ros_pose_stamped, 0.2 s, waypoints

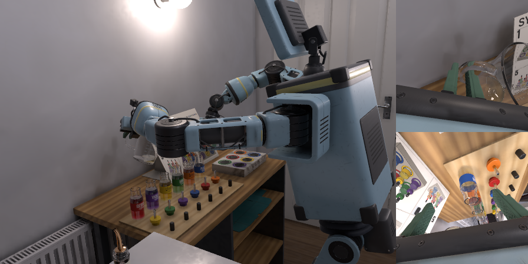R 564 -34 1020, 4 50 -87, -100 9 0, 110. L 708 287 1126, 81 -21 -55, -42 -86 -30, 15. Base. Camera -330 1117 1470, 61 -75 -26, -79 -62 -5
right_pose: {position: {x: 0.5641, y: -0.0336, z: 1.0203}, orientation: {x: -0.652, y: 0.713, z: 0.176, w: 0.190}}
right_gripper: {position: 0.1100}
left_pose: {position: {x: 0.7083, y: 0.2868, z: 1.1262}, orientation: {x: -0.840, y: 0.268, z: -0.472, w: 0.027}}
left_gripper: {position: 0.0147}
base: {forward: 0.0000, left: 0.0000, turn_left: 0.000}

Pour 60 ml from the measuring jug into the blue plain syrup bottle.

right_pose: {position: {x: 0.5633, y: -0.0336, z: 1.0209}, orientation: {x: -0.655, y: 0.710, z: 0.176, w: 0.189}}
left_pose: {position: {x: 0.7089, y: 0.3502, z: 1.0960}, orientation: {x: -0.871, y: 0.135, z: -0.472, w: -0.008}}
left_gripper: {position: 0.0000}
base: {forward: -0.0004, left: -0.0005, turn_left: 0.000}
